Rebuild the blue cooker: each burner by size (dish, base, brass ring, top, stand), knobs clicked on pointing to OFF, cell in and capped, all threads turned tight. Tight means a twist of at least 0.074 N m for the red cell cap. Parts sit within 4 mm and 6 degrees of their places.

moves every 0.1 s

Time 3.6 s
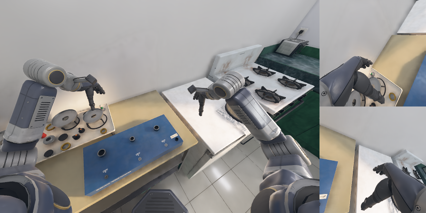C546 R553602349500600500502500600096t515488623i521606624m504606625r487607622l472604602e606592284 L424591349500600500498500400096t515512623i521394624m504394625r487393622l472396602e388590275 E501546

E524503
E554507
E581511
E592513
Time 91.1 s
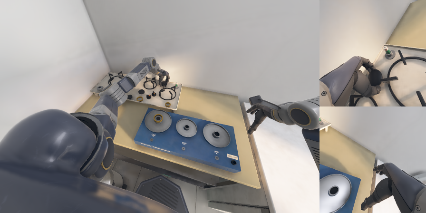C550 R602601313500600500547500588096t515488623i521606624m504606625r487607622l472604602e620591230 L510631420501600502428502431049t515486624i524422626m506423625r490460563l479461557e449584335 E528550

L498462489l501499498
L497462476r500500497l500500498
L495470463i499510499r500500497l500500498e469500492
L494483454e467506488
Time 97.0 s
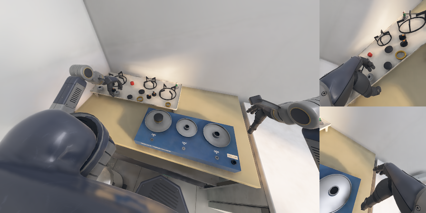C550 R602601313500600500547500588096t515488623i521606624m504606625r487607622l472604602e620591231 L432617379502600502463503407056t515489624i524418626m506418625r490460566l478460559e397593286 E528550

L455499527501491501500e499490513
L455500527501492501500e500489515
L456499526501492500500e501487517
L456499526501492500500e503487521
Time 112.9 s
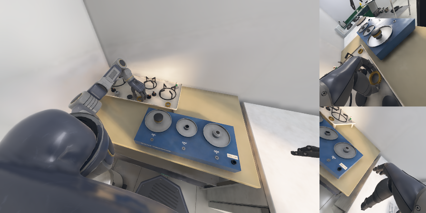C550 R618597263500600500514500599096t515488623i521606624m504606625r487607622l472604602e608603187 L467633381503600498410503544039t515481624i524428625m506427625r490459563l479461557e422587324 E528550

L506470495t501487498i499507499m500507498r500500497l501499497e494488500
L513462491500498500500e494489500
L526467483500496500500t501484497i499508499m499508498r500500497l500500498e495497498
L538478476500495500500t501482496i499509498m499509497l500500498e497504496
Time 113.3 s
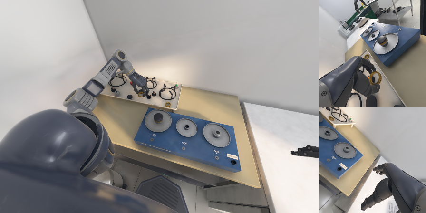C550 R618596263500600500514500599096t515488623i521606624m504606625r487607622l472604602e608603187 L473619377503600499409503541039t515481624i524428625m506428625r490459560l479460554e419583324 E528550

L544489473500494500500t502480496i499510498m500510497r500499497l500500498
L545496472500494500500l500499498
L546499471500494499500r499499498
L546500471500493499500r499499498l500499499e507510500
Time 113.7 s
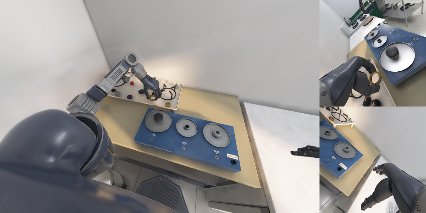C550 R618597263500600500514500599096t515488623i521606624m504606625r487607622l472604602e607603188 L493617365502600499406502533038t515481624i524428625m507428625r490459557l479459552e421588322 E528550

L546499471500493499500e508505503
L545499471500494500500
L545500471500494500500
L546500471500493499500
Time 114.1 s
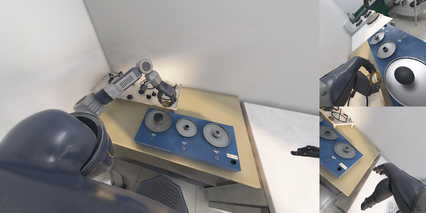C550 R618597263500600500514500599096t515488623i521606624m504606625r487607622l472604602e607603188 L514617352502600500403502523038t515481624i524429625m507428625r490458556l478459551e426591325 E528550

L546499471500493499500e520501510
L545499471500494500500e523497513
L545499471500494499500e526497513
L545499471500494499500e531497513
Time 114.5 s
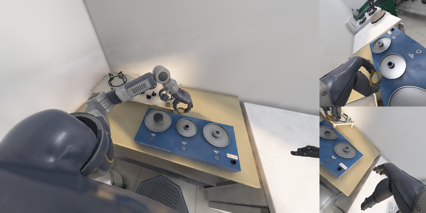C550 R618597263500600500514500599096t515488623i521606624m504606625r487607622l472604602e607603188 L534617340503600499401503514038t515481624i524429625m507428625r490458556l478459551e436590330 E528550

L545499472500494500500e535496513
L545500472500493500500e538495512
L545499472500493499500e541494509
L545499472500494499500e543494507
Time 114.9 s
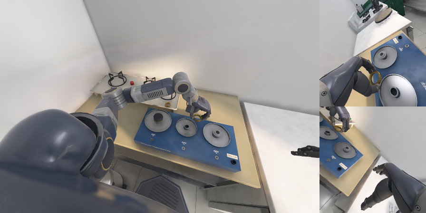C550 R618597263500600500514500599096t515488623i521606624m504606625r487607622l472604602e607603188 L555617327502600500400502504038t515481624i524429625m507428625r490458556l478459551e453588335 E528550

L544500472500494499500e545494504
L542501473501494499500e545495500
L535503477501495499500e539496497
L527506482500496500500
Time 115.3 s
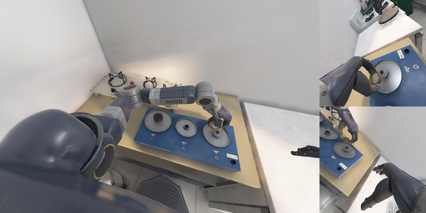C550 R618597263500600500514500599096t515488623i521606624m504606625r487607622l472604602e607603188 L573618316503600500400503496038t515481624i524429625m507428625r490458556l478459551e472585335 E528550

L515508489500497500500
L506508495
L501505498t502483497i499508498m499508497r500499499l500499499
L499501499500500499500t502486498i499507499m499507498
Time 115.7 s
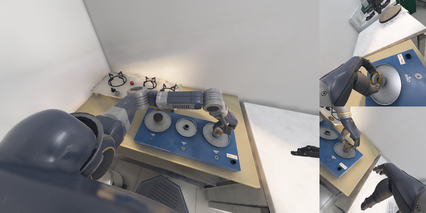C550 R618597263500600500514500599096t515488623i521606624m504606625r487607622l472604602e607603188 L578621313502600500400502493038t515481624i524428625m506428625r490458556l478459551e477586334 E528550

hold
Lt501484497m500507498
Lt501482497i499509498m500508498
Lt501480496m500509498
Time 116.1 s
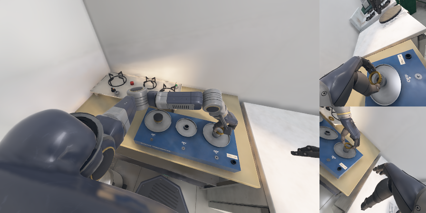C550 R618597263500600500514500599096t515488623i521606624m504606625r487607622l472604602e607603188 L578621313503600500400503493039t516482624i524428626m506428625r490457556l478458551e477587334 E528550

Lm500509497
hold
hold
hold
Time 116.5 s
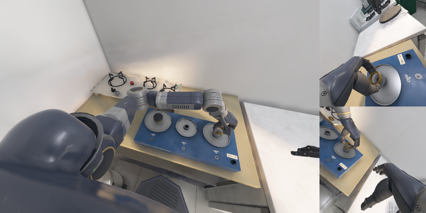C550 R618597263500600500514500599096t515488623i521606624m504606625r487607622l472604602e607603188 L578621313503600500400503493038t515481624i524429626m506428625r490457556l478458551e477587334 E528550

L498499500
L497500500
hold
hold
hold
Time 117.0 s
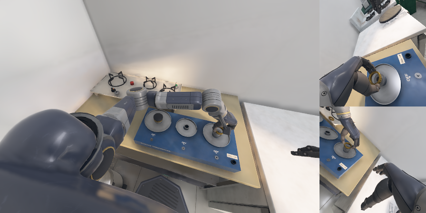C550 R618597263500600500514500599096t515488623i521606624m504606625r487607622l472604602e607603188 L578621313503600500400503493038t515481624i524429626m506428625r490457556l478458551e476587334 E528550

L499503500
L498507500
L498510499
L498511499
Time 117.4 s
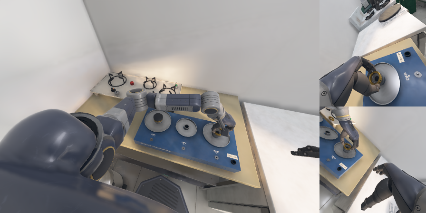C550 R618597263500600500514500599096t515488623i521606624m504606625r487607622l472604602e607603188 L578624313503600500400503493038t515481624i524429626m506428625r490457556l478458551e476589333 E528550

L499509500
L499505500
L498503499
hold
hold
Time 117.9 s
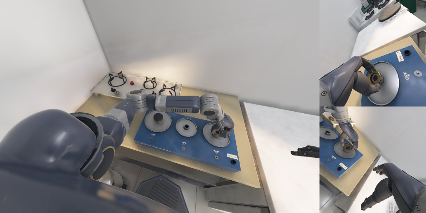C550 R618597263500600500514500599096t515488623i521606624m504606625r487607622l472604602e607603188 L578627313503600500400503493038t515482624i524429625m506428625r490457556l478458551e475590333 E528550

L499501500t500485497i499507498m500507498
Lt500495500i500502500m500502500
L498500499t500501500i500499500m500499500
L498499499t500502500i500498500m500498500
L498499500t500503500i500497500m500497500
L499497500t500504500i500496500m500496500
L499490500t500504500i500493500m500495500r500501504l500502504
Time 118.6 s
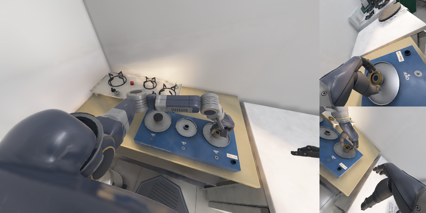C550 R618597263500600500514500599096t515488623i521606624m504606625r487607622l472604602e607603188 L578626313503600500400503493047t515486625i524424625m506424625r490457556l478458551e476590333 E528550

L497483500t500502500i500495500m500496500l500501503e501490504
L488476507500498500500t500502500i500495500m500495500r500502507l501502506e492487507
L477473516500497500500r500501503e481488508
L466481525500496500500l500500503e468494507
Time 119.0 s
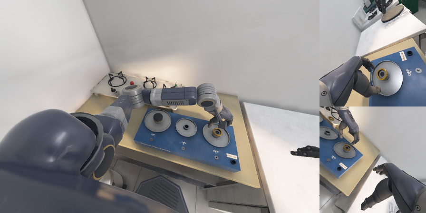C550 R618597263500600500514500599096t515488623i521606624m504606625r487607622l472604602e607603188 L571616318503600501401503490055t515488625i524418625m506418625r490459562l479460557e472585336 E528550

L459491530500495500500r500500502l500500502
L457496532500494500500
L457499532499494500500
L457500532499494500500r500500502l501500501e458503494
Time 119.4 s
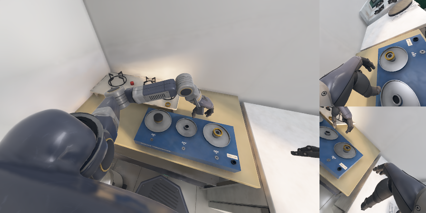C550 R618597263500600500514500599096t515488623i521606624m504606625r487607622l472604602e607603188 L553615333504600500402504481055t515488625i524418625m506418625r490459564l478460558e453588335 E528550

L457499532500494501500r500500502
L457499532500495501500
L457500532500495500500l500501501
L457500532500494500500e467503486
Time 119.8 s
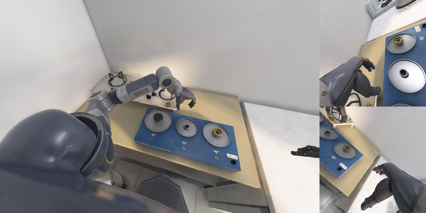C550 R618597263500600500514500599096t515488623i521606624m504606625r487607622l472604602e607603188 L537615345503600501404503474055t515488625i524418625m506418625r490459565l479460559e436589330 E528550

L457500532500494500500e470500486
L457500532500494501500e473500486
L457499532500494501500e477502486
L457499532500494500500e479500487
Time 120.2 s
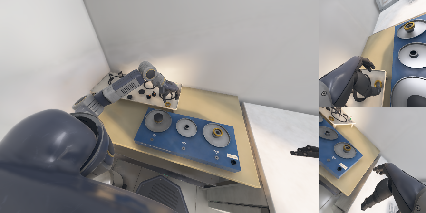C550 R618597263500600500514500599096t515488623i521606624m504606625r487607622l472604602e607603188 L516615362503600501407503464055t515488625i524418625m506418625r490459566l479461560e424590324 E528550

L458500532500494500500e482499488
L458500532501495500500e485498490
L457499531501495500500
L457499531500494501500
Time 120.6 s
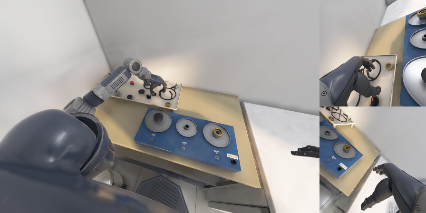C550 R618596263500600500514500599096t515488623i521606624m504606625r487607622l472604602e608603188 L497615376503600501410503456055t515488625i524418625m506418625r490459566l479461560e417590318 E528550

L458499532500494501500
L458499532500494500500e493493497
L458501531500494500500e494492499
L459505530500494500500e497495500
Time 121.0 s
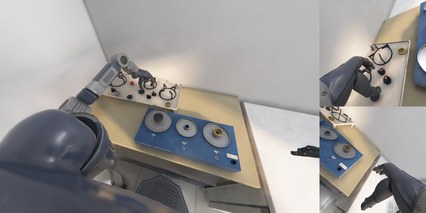C550 R618597263500600500514500599096t515488623i521606624m504606625r487607622l472604602e607603188 L479615391503600501415503448055t515488625i524418625m506418625r490459566l479461560e414587317 E528550

L462510528501495500500e500498501
L472517521501497500500
L483522512500498501500
L493519505
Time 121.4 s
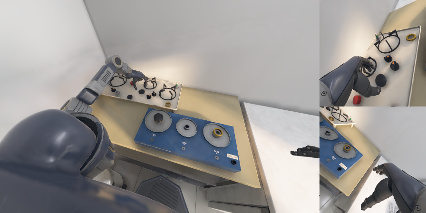C550 R618597263500600500514500599096t515488623i521606624m504606625r487607622l472604602e608603187 L468622399503600501417503445055t515488625i524418625m506418625r490459566l479461560e414589317 E528550

L498513500501499500500
L500506498
L500501499
hold
hold
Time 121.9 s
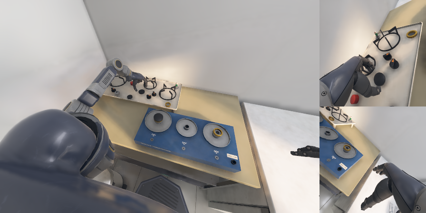C550 R618597263500600500514500599096t515488623i521606624m504606625r487607622l472604602e607603188 L468626399503600502417503444055t515488625i524418625m506418625r490459566l479461560e415591316 E528550

hold
hold
L500499498
L501499498
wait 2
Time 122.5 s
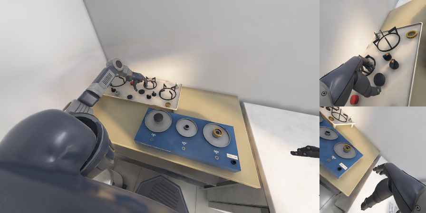C550 R618597263500600500514500599096t515488623i521606624m504606625r487607622l472604602e607603188 L468626399503600502417503444055t515488625i524418625m506418625r490459566l479461560e415591316 E528550

hold
L500504498
L500509498
L500513499
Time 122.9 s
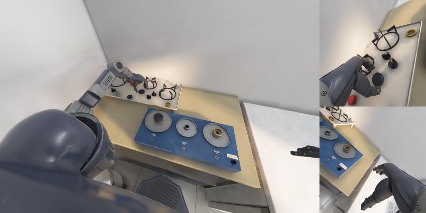C550 R618597263500600500514500599096t515488623i521606624m504606625r487607622l472604602e607603188 L468629399503600502417503444055t515488625i524418625m506418625r490459566l479461560e415592316 E528550

L500515499t500496500i500504500m500504500
L500512499t500495500i500505500m500505500
L500507499i500505500m500505500
L500503499t500496500i500505500m500505500
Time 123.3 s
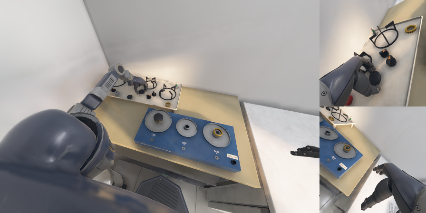C550 R618597263500600500514500599096t515488623i521606624m504606625r487607622l472604602e607603187 L468634399503600502417503444046t515484625i524423626m506423625r490459566l479461560e416595315 E528550

Lt500496500i500505500m500505500
L500501499t500496500i500505500m500505500
Lt500500499i500506500m500499500
Lt500496499i500502499m500501499
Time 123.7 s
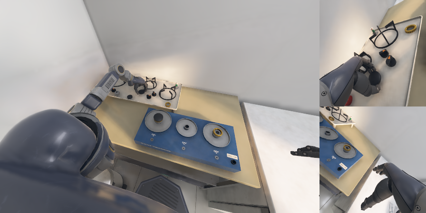C550 R618597263500600500514500599096t515488623i521606624m504606625r487607622l472604602e607603188 L468634399503600502417503444043t515484624i524428626m506425625r490459566l479461560e416595315 E528550

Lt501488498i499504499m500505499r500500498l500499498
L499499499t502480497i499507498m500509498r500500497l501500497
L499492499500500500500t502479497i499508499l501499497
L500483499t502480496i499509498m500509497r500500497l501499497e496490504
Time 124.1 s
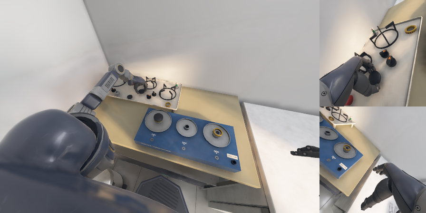C550 R618597263500600500514500599096t515488623i521606624m504606625r487607622l472604602e607603187 L468632399502600502417503444040t515481624i524427625m506426625r490460563l479460557e416594315 E528550

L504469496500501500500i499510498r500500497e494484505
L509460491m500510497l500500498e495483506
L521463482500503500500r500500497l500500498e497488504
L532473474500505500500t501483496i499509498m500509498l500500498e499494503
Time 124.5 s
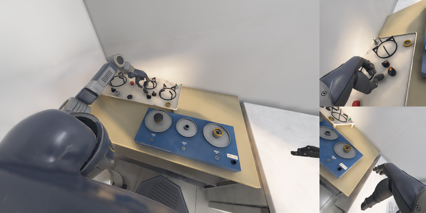C550 R618597263500600500514500599096t515488623i521606624m504606625r487607622l472604602e608603188 L475617393502600502415503447013t517464621i523437623m506435622r490460559l479460554e414588317 E528550

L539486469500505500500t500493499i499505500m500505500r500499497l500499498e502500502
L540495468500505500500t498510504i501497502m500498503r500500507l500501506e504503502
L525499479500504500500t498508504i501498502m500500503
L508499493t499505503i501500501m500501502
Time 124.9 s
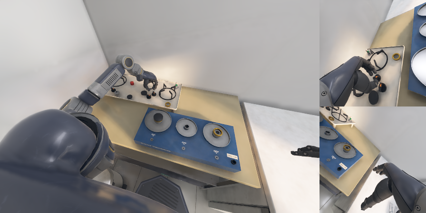C550 R618597263500600500514500599096t515488623i521606624m504606625r487607622l472604602e607603188 L488615383502600502412502452018t515469624i524436625m506436625r490460565l479461559e414588317 E528550

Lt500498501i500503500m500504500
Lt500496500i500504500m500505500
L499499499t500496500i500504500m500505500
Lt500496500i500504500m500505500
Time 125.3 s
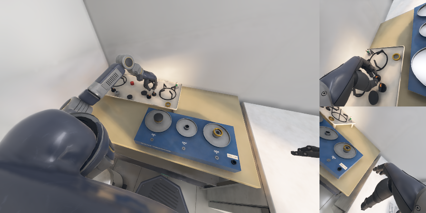C550 R618596263500600500514500599096t515488623i521606624m504606625r487607622l472604602e608603188 L488614383502600502412503452008t515465624i524441625m506442625r490460566l478461560e414588317 E528550

Lt500496500i500504500m500505500
L500500499t500496500i500504500m500505500
Lt500496500i500504500m500505500
L498500500t500510500i500490500m500489500
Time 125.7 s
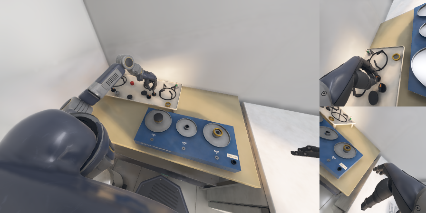C550 R618596263500600500514500599096t515488623i521606624m504606625r487607622l472604602e608603188 L488615383502600502412503452000t515461624i524446625m506448625r490460566l478461560e414588317 E528550

L496499501t500519500i500481500m500479500
L494499504500499500500t500527500i500475500m500478500
L491499506500498500500i500481500m500481500
L487500509500498500500
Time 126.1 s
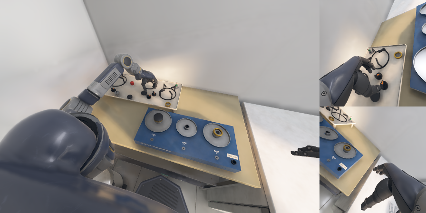C550 R618596263500600500514500599096t515488623i521606624m504606625r487607622l472604602e608603188 L485615386502600501413503451051t515487624i524420625m506422626r490460566l478461560e414588317 E528550

L484500511500497500500
L482502513500497500500t500501500
L480505515500497500500m500499500
L481508514500497500500
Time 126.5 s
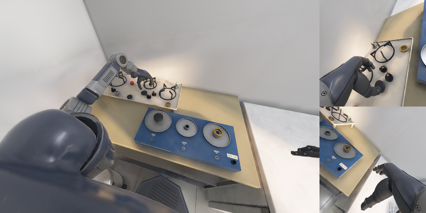C550 R618596263500600500514500599096t515488623i521606624m504606625r487607622l472604602e608603188 L477616392502600501415503447056t515489624i524418625m506418626r490460566l478461560e414588317 E528550

L485511511501497500500e499501498
L489513507501498500500
L493514504500498500500
L496513502
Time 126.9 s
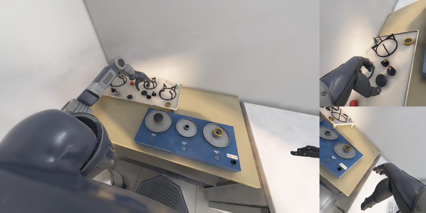C550 R618597263500600500514500599096t515488623i521606624m504606625r487607622l472604602e607603188 L473623395502600501417503444056t515489624i524418625m506418626r490460566l478461560e414590316 E528550

L499510500
L500508499
L500505499
L499503499
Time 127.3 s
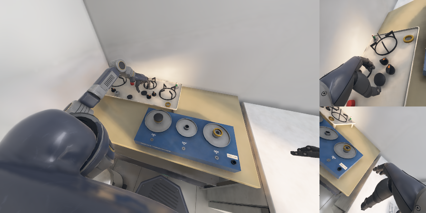C550 R618597263500600500514500599096t515488623i521606624m504606625r487607622l472604602e607603188 L473626396502600501417503444056t515489624i524418625m506418626r490460566l478461560e415592315 E528550

hold
hold
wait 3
L500503499
L500508499
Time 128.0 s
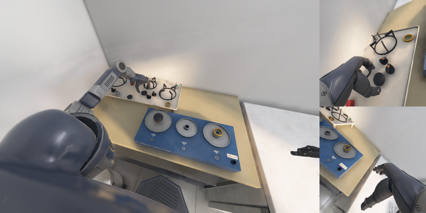C550 R618597263500600500514500599096t515488623i521606624m504606625r487607622l472604602e607603188 L473627396502600501417503444056t515489624i524418625m506418626r490460566l478461560e415592315 E528550

L501514499
L501516499t500495500i500504500m500505500
L500512499i500505500
L499507499t500495500i500505500m500505500
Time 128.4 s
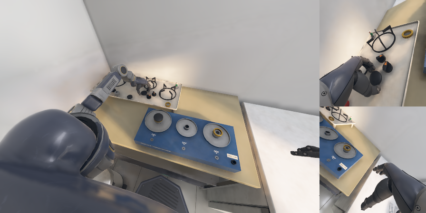C550 R618597263500600500514500599096t515488623i521606624m504606625r487607622l472604602e607603187 L473633396502600501417503444048t515485624i524422625m506422626r490460566l478461560e416595314 E528550

Lt500496500i500505500m500506500
L500501499t500496500i500505500m500505500
L500500499t500496500i500505500m500506500
Lt500501500i500502500m500500499
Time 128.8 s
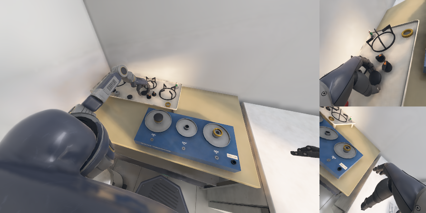C550 R618597263500600500514500599096t515488623i521606624m504606625r487607622l472604602e607603188 L473634396502600502417503444042t515483625i524426625m506426626r490460566l478461560e416596314 E528550

Lt500493499i499502500m500504499r500500499l500500499
Lt501485498i499505499m500507498r500500497l501500497
L499499499t502479496i499508498m500510497
L499493499r500500497e497494502
L500484499t501480496i499510498m499511497r500500497l501500497
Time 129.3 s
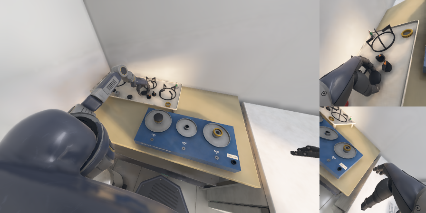C550 R618597263500600500514500599096t515488623i521606624m504606625r487607622l472604602e608603188 L473634396502600501417502444040t515482624i524427625m507427625r490460563l479461557e415595314 E528550

L503470496501501500500
L508461492r500500497
L519464484500503500500m500510497r500500497l500500498
L530472476499505500500e500490506
